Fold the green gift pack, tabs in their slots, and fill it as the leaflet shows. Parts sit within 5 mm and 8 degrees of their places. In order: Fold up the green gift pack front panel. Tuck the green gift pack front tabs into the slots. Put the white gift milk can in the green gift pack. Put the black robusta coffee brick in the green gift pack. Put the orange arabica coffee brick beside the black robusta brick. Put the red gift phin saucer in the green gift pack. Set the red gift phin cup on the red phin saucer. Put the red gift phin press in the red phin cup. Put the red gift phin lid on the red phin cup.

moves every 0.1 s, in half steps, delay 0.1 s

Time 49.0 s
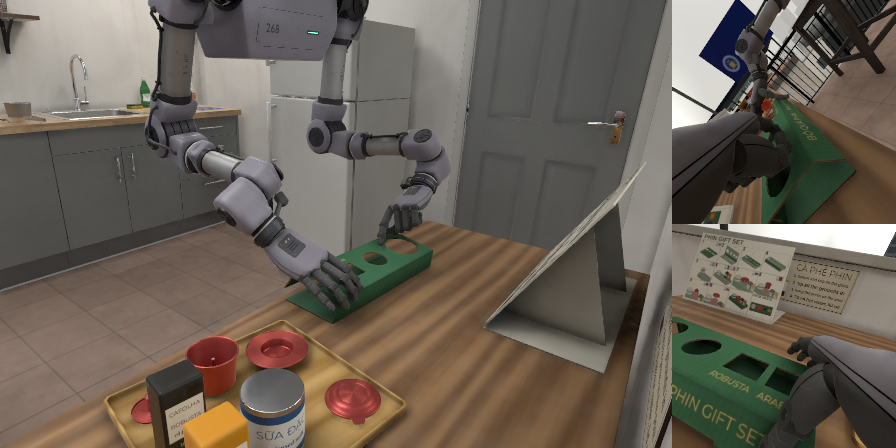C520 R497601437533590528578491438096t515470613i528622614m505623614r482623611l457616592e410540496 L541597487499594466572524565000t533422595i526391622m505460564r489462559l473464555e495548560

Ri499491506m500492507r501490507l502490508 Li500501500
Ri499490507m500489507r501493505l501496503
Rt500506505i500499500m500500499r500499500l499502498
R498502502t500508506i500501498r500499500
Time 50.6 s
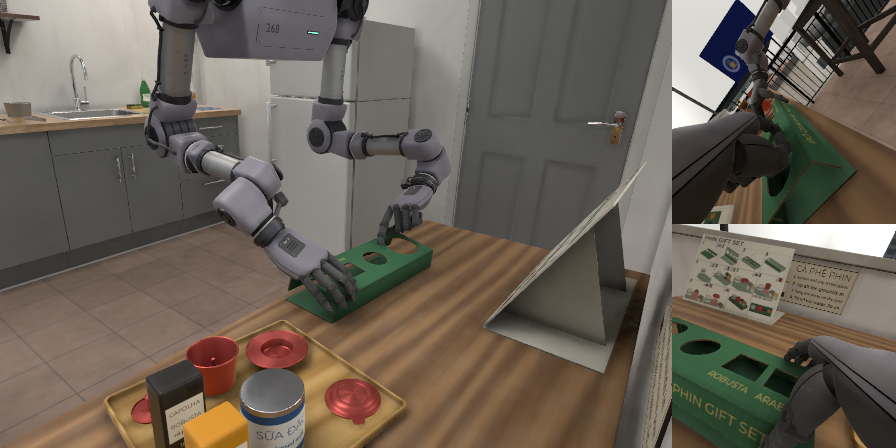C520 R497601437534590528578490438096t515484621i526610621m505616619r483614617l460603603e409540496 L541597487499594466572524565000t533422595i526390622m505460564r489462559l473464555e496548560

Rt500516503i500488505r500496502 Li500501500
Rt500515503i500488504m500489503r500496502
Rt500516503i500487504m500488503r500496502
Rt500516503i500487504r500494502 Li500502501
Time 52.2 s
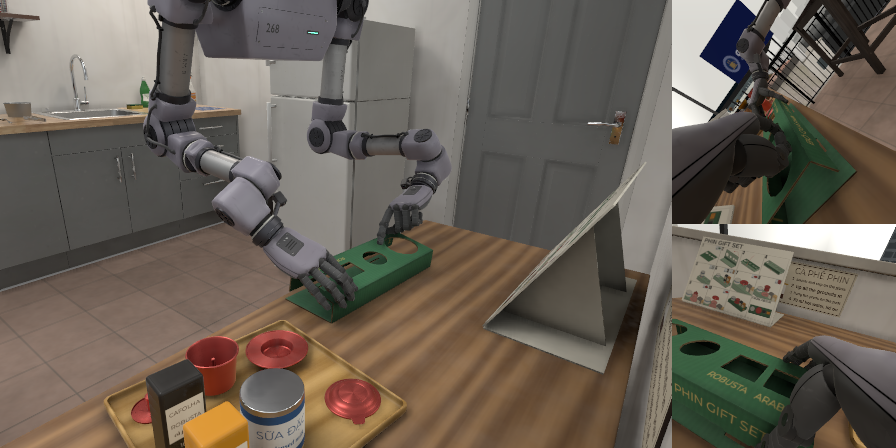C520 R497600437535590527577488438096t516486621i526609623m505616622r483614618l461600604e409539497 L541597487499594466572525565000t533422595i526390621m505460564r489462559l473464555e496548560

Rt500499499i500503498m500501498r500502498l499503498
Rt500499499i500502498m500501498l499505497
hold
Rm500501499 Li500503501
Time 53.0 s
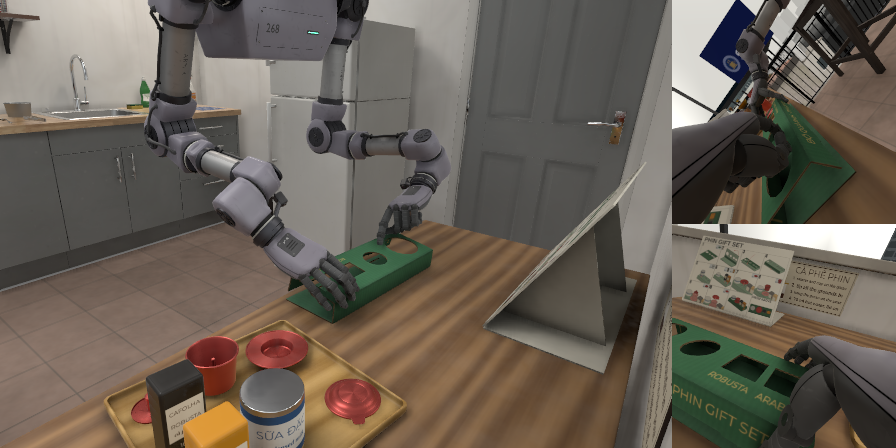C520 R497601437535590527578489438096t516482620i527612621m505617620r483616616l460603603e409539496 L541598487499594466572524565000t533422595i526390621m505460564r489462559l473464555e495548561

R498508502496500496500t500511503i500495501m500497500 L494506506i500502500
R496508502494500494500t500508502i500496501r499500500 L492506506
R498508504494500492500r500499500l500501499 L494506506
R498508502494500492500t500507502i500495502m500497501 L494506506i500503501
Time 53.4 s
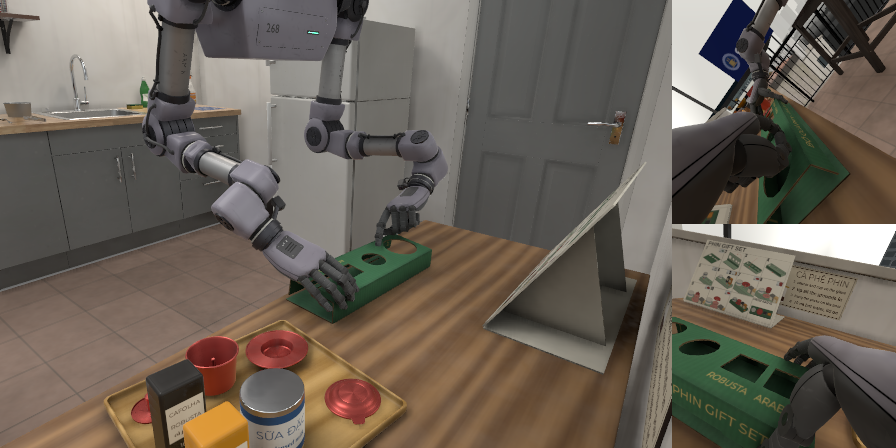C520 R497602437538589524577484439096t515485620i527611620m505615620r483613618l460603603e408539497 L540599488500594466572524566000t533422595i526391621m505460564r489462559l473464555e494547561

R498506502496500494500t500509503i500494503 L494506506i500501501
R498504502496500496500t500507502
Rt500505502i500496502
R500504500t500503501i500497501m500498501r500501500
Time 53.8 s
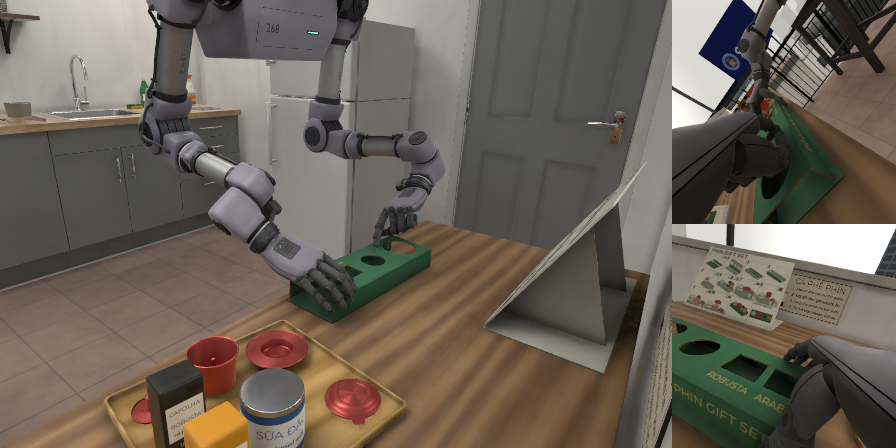C520 R497603437542589521577478440096t515487621i527611621m505615620r483613618l461601604e406538497 L539599489500594466572524566000t533422595i526392622m505460564r489462559l473464555e493547562

Rt499500500i500498500m500499500 Li500499500
Rt500499500
Rt499498499i500499500r500498500
hold
Rt499499500m500500501r500499500 L500500498i500499499
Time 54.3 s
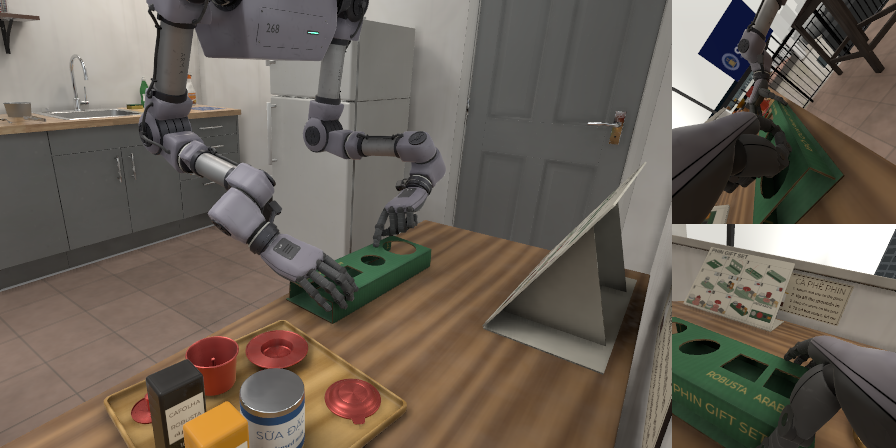C520 R497603437542589521577478440096t516484620i527611620m505615620r483613618l461601604e406538497 L539599489500594466572523565000t533422595i526391622m505460564r489462559l473464555e493547562

Rt499500500i500498501r500501500
Rt500503501m500499501
Rt500503501m500499500
Rt500501500i500498501
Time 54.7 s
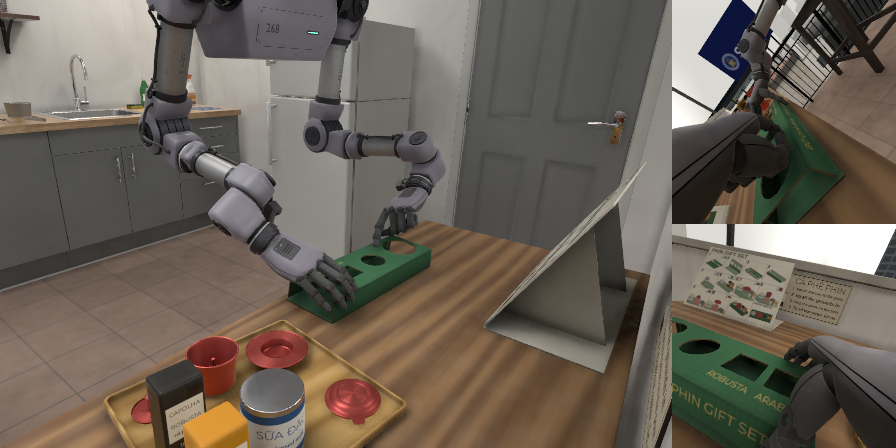C520 R497603437542589521577478440096t515483620i527612620m505615621r483614618l461601604e406538497 L539599489500594466572523565000t533422595i526390621m505460564r489462559l473464555e493547562

Rt500506502i500496502m500498500r500498501
Ri500496502
hold
Rt499506502i500496502 Li500501501
Rt499507502i500495502m500497501l499502499
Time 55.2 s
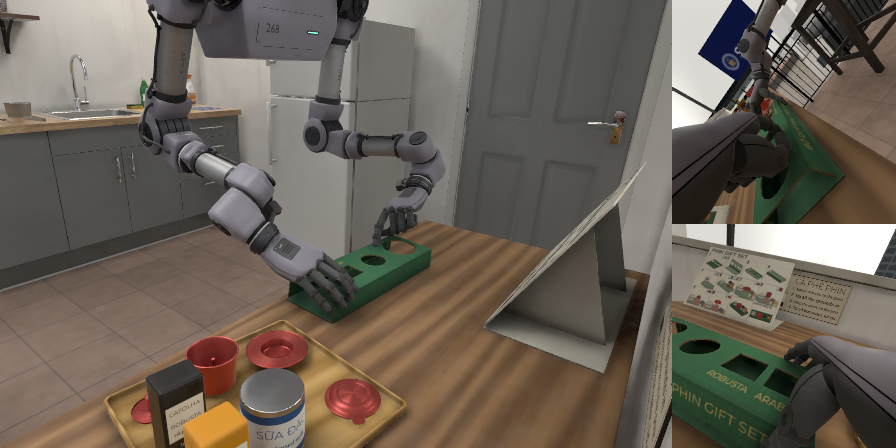C520 R497603437542588521577478440096t516483620i527612621m505615620r483613618l460601604e406538497 L539599489500594466572523565000t533422595i526390621m505460564r489462559l473464555e493547562

Rt499509502i500494502 Li500500501
Rt500510503i500493502m500496501r500498501
hold
Rt500510503i500492503m500495502r500497501 Li500501500
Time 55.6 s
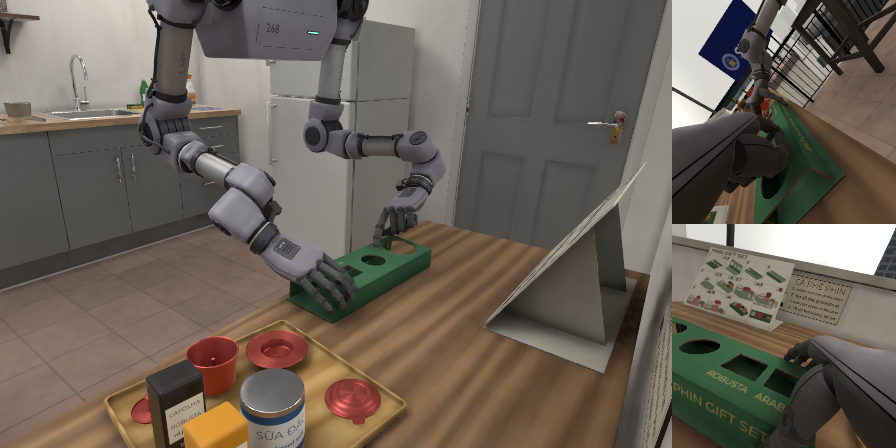C520 R497603437542588521577478440096t515485621i527611621m505614621r483613618l460603603e406538497 L539599489500594466572524565000t533422595i526390622m505460564r489462559l473464555e493547562

hold
Rt500512503i500491503m500495501r500497501
Rt500514503i500490503m500494501 Li500499499
Rt500515503i500490503 Li500500499
Rt500515503i500489503m500493501r500497501
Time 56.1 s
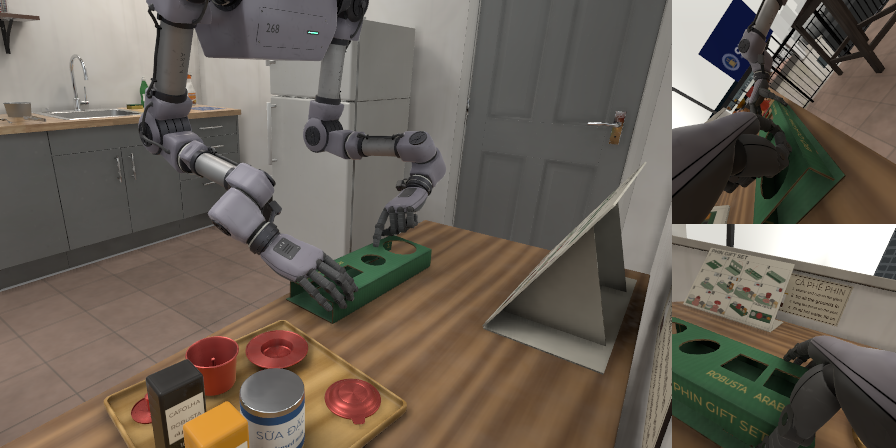C520 R497603437542588521577478440096t515487622i526610622m505614621r483612618l460603603e406538497 L539599489500594466572524565000t533422595i526390621m505460564r489462559l473464555e493547562

R500504502502500502500t500515504i500488504r500496501
Ri500488504m500492502
Rt500516503i500487504r500496501
Rt500518504i500488504r500497501
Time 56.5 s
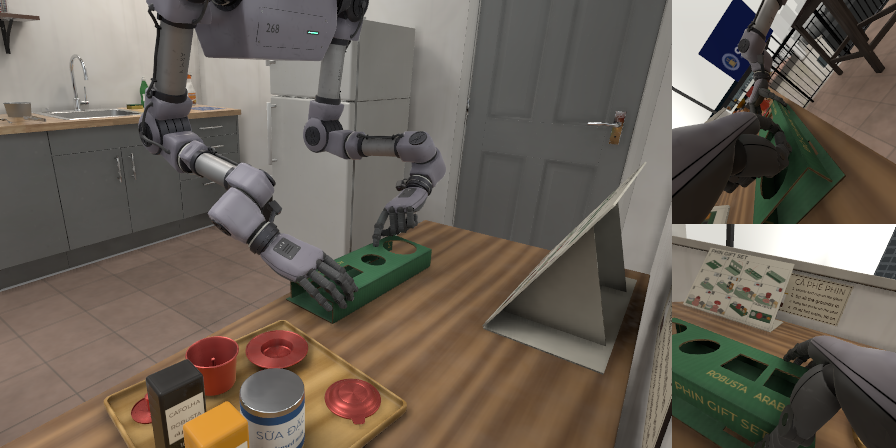C520 R497603437542588521577478440096t515488622i526610622m505614621r483612618l460603603e406538497 L539599489500594466572524565000t533422595i527390620m505460564r489462559l473464555e493547562

R500504502t500513503i500490503m500494501r500498501 Li500500501
Rt500506502i500493502m500495501r500499500
Rt500502501i500495502m500496501 Li500501501
Rt500501500i500496501m500497501
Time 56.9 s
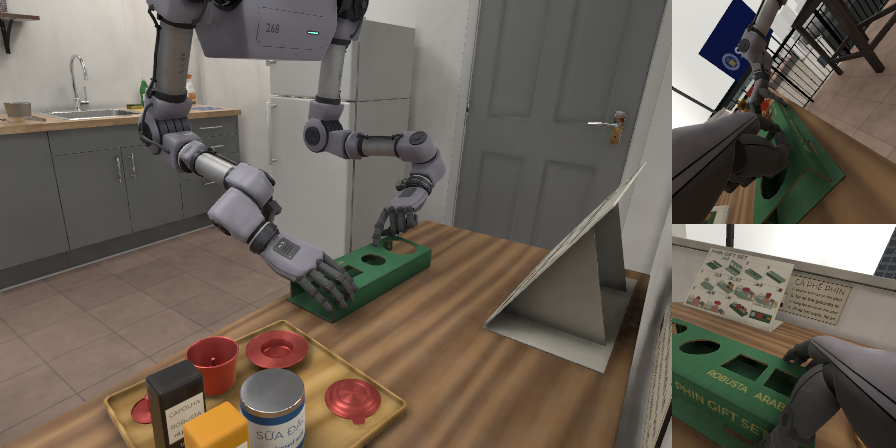C520 R497602437542588521577478440096t515488622i526610622m505614621r483613618l460603603e406538497 L539599489500594466572524565000t533422595i527389621m505460564r489462559l473464555e493547562

Rt500501500i500497501r499500500
Rt500501500i500497501r499500500
Ri500496502
Rt500504501i500495502m500496501r499498501
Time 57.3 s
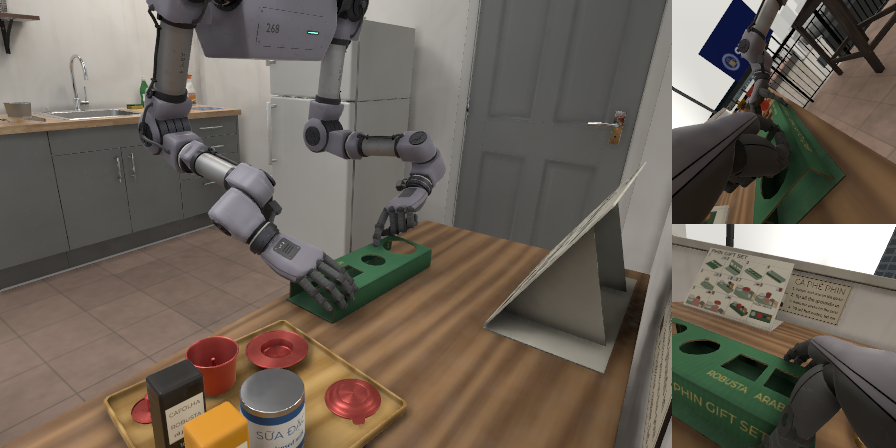C520 R497603437542588521577478440096t515485621i527611621m505614621r483613618l460603603e406538497 L539599489500594466572524565000t533422595i526390621m505460564r489462559l473464555e493547562

Rt500506502i500494502r499498501
Rt500507502i500494502r499498501
Rt500520504i500488503m500492501r499497501
Rt501536504i499480505m500488502r500495502
Rt501538504i499479505m500487502r500494502
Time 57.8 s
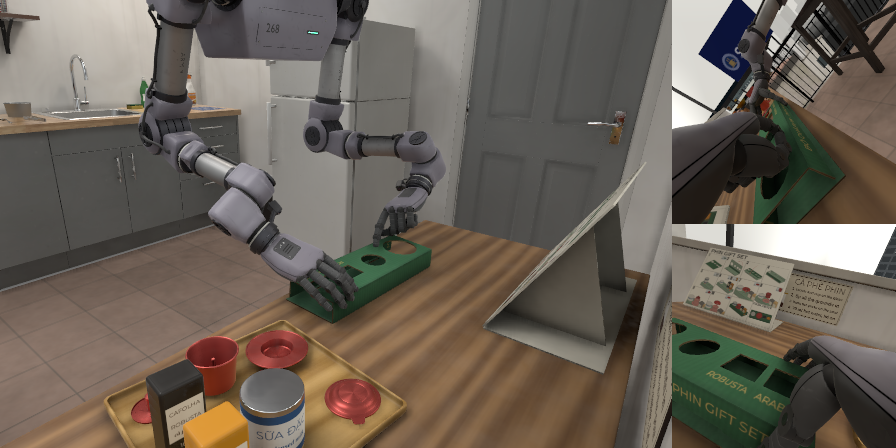C520 R497603437542588521577478440096t515485621i526610622m505614621r483612618l460603603e406538497 L539599489500594466572524565000t533422595i526390621m505460564r489462559l473464555e493547562

Ri499478505m500486502r500493502 L500502500i500501501
Rt501532502i499478504m500484502r500491503
Rt501532501i499478504m500483502r500491503
Rt501533501i499477504r500490503 Li500500499
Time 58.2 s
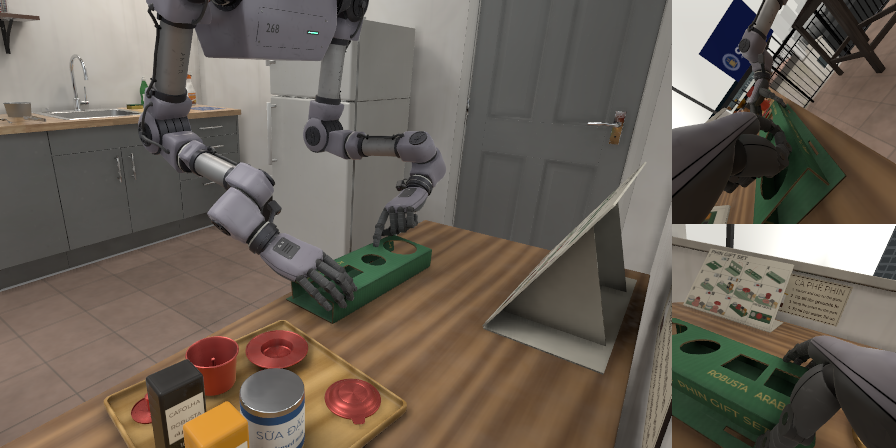C520 R497602437543588521576477440096t515495623i526608622m505614621r483613618l460603603e406538497 L539599489500594466572524565000t533422595i526390622m505460564r489462559l473464555e493547562

Rt501533501i499478504m500482502r500490503
Rt500525502i500482504m500487502r499493502
Rt500515502i500487504m500489502r499494502 Li500501501
Rt499505502i501492503m500491502r499495502 Li500503501
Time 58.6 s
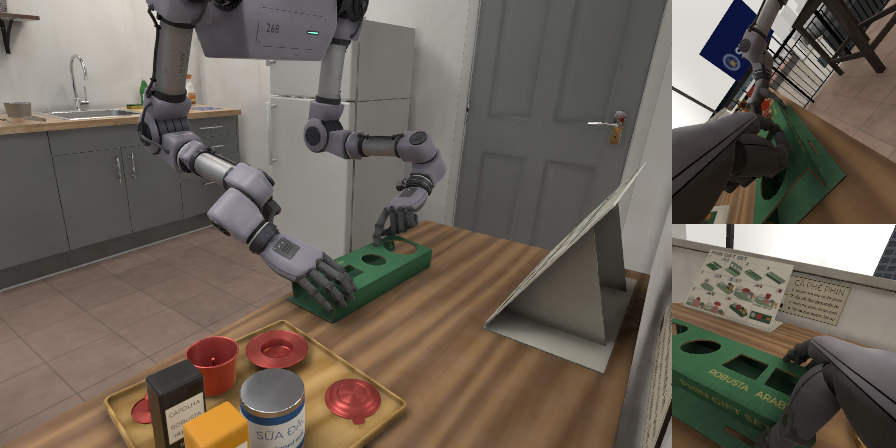C520 R497602437543588521576477440096t516497624i526608622m505615621r483613618l460603603e406538497 L539599489500594466572524565000t533422595i527389621m505460564r489462559l473464555e493547562

Rt499498500i501496502m500493502r499495502 Li500502501
Rt499496499i501497501m500493501r499495502 Li500502501
Rt499497499i501499500m500495501r500495502
Rt499498499i501500500r500496501
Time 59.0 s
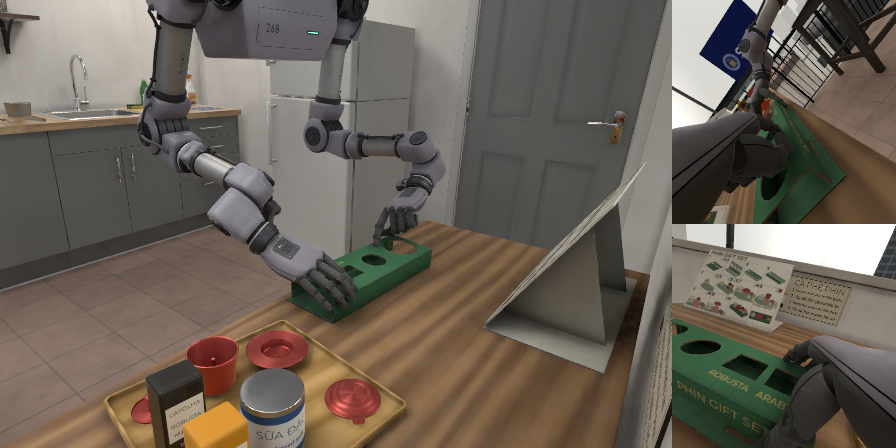C520 R497602437543588521576477440096t515489622i526609622m505615621r483614618l460603603e406538496 L539599489500594466572524565000t533422595i526390621m505460564r489462559l473464555e493547562

Rt499504501i501496501m500493501r500494502
Rt500518504i501490503m500490502r500493502
Rt500532504i500483504m500486502r500492503
Rt501539503i500480504m500485502r500492503
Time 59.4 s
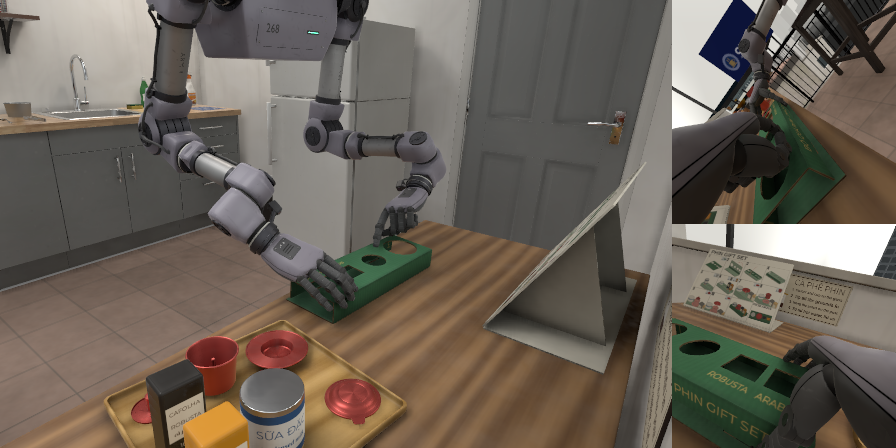C520 R497602437542588521576477440096t515487622i526608622m505614621r483612618l460603603e406538496 L539599489500594466572524565000t533422595i526390621m505460564r489462559l473464555e493547562

Rt501538502i500479504m500483502r500491503l500499500 L498504500
Rt501536501i500478504m500482502r500488503 L498506502
Ri500478505m500481503r500488504 L498510502
Ri500478505r500488504 L498514502
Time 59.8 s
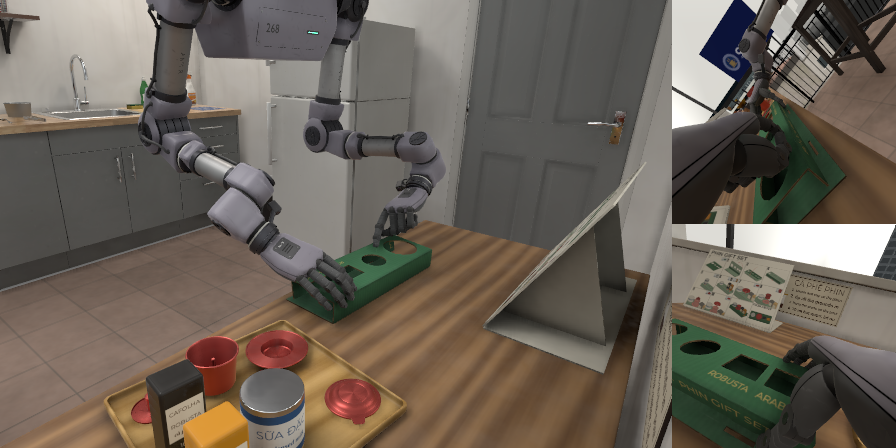C520 R497602437543588520576477440096t515496623i526607623m505615621r483613618l460602603e406538497 L539600489500594466572524565000t533422595i527389621m505460564r489462559l473464555e493547562

Rt501526502i500483504m500486503r500492503 L498514502502498498500i500503501
Rt501516502i501487503m500488502r500492503 L496516502
Rt501506501i501492502m499490502r500492503 L496516502
Rt501499500i501496501m499492501r500492503 L496516500i499506502
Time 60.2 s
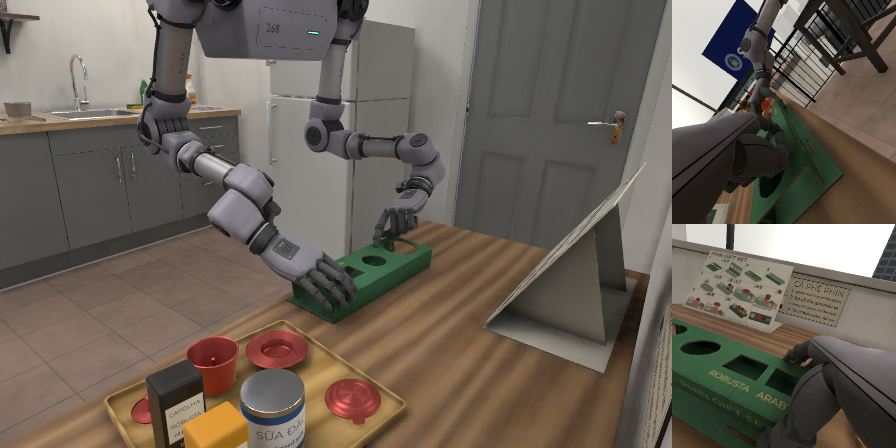C520 R497603437544588520576476440096t514496624i526609622m505616621r483615618l460602603e405538496 L539601489499594465571525566000t533422595i527387620m505460564r489462559l473464555e494547563

Rt501496500i501498501m499493502r500492503
Rt501495499i501498501m499494501r500493502 Li499507503
Rt501497499i501499500m499495501r500494502
Ri502500500m499494501r500494502 Li499508503
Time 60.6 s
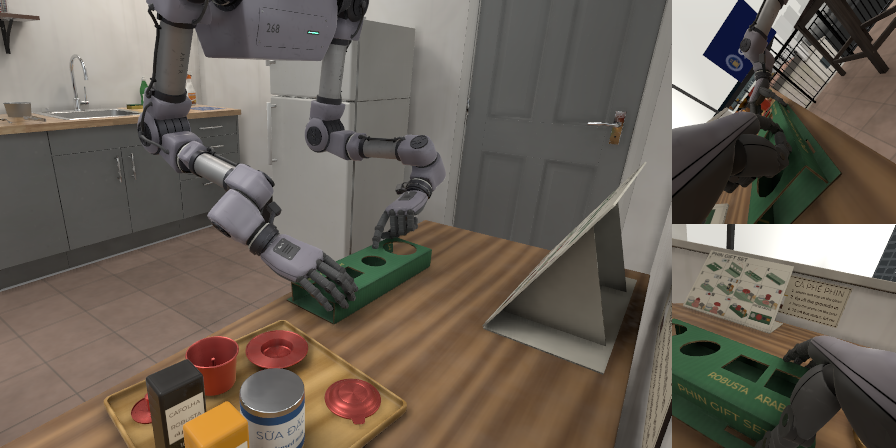C520 R497602437543588520576476440096t515488622i526608622m505615621r483613618l460602603e406538496 L539601489499594465571526566000t533422595i527387620m505460564r489462559l473464555e494547563

Rt501510503i501494502m500491502r500494502 L496508500
R496502504504500506500t501524504i501487504m500488502r500492503 L498506500i499509503
R496502504t501538502i500479504m500484502r500490503 L498502500i499509503
R498502502504500508500t501535502i500480504r500490503 L500498500i499509503
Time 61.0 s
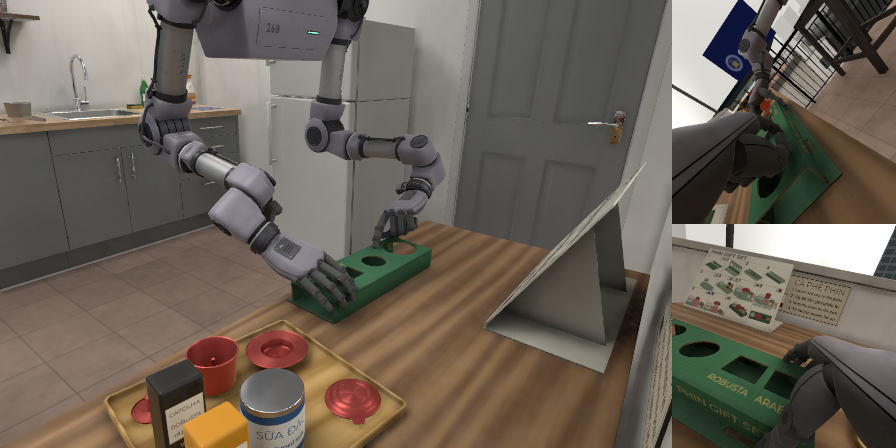C520 R497602437542588521577478439096t515491623i526608623m505614621r483613619l460602603e406538496 L539601489499594465571525566000t533422595i527388621m505460564r489462559l473464555e493547563

R500500500506500510500i500480505m500483503r500488503l500500501 L502494498
R500500500508500510500i500480504m500482502r500488503 L504492498i499508503
R500500500506500510500t500529501i500482504m500486502r500491503 L502492498
R500502502504500508500t499519502i501487503m500488502r500493502 L502494500502498498500
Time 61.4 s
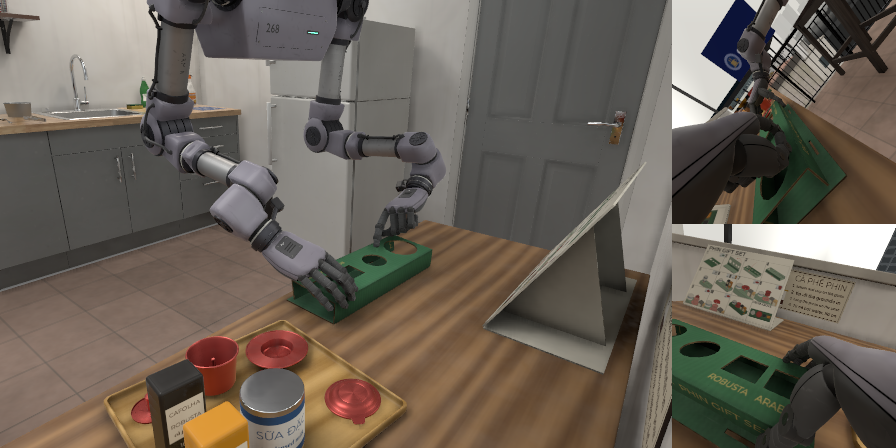C520 R498601437539589524577483439096t516495623i526607623m505615621r483613618l460602603e408539496 L539599488500594466571524566000t533422595i526391622m505460564r489462559l473464555e493547562

R500504502504500508500t499509502i502492502m500490502r500494502 L502496500
R500504502t498501500i502496501m499492502r500494502
Rt498498500i502498501m499492502r500494502 Li500504501
Rt498497499i502499500m499493501r500495502
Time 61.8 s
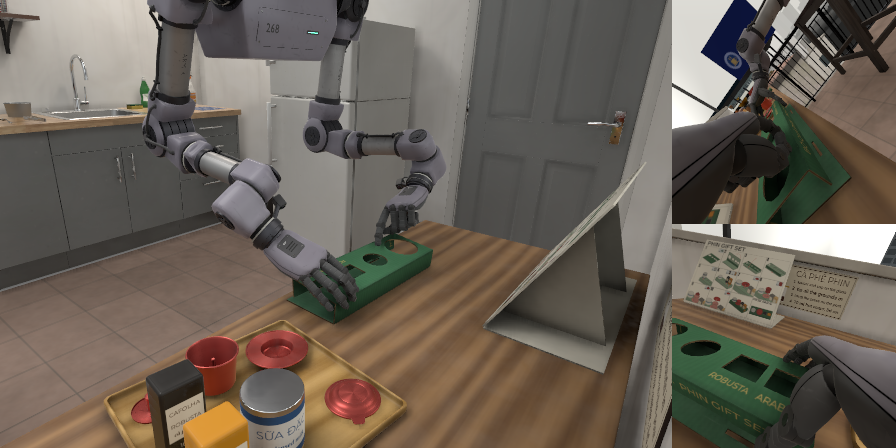C520 R498601437537589526578486439096t516493623i526608622m505616621r483614618l460602603e409539496 L539598488500594466571524567000t533422595i526393622m505460564r489462559l473464555e493547562

Rt499497499i502500500m499494501r500495502 Li500503501
Rt499499500i501501500m500496501r500497501 Li500502500
Rt499505501i502497501m500493502r500494502 Li500501500
R496504502502500502500t499519503i501490503m500489502r500493502 Li500501500
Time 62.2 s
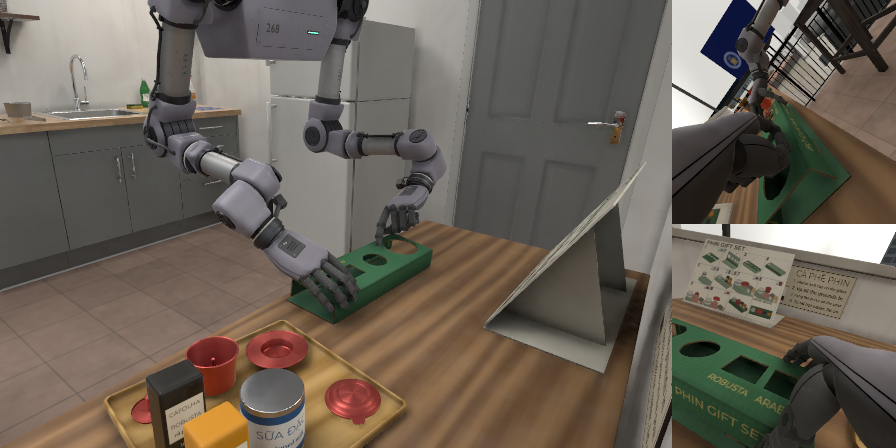C520 R498601436536590526578486439096t515486622i526610622m505615621r483613618l460602603e409540496 L540598488500594466571524567000t533422595i526393622m505460564r489462559l473464555e493547562

Rt500534504i500483505m500486503r500492503
Rt500542502i500479504m500484502r500491503 Li500501500
Ri500479504m500483502r500491503 Li500500501
R498506502i500478504m500481503r500488503 Li500499500
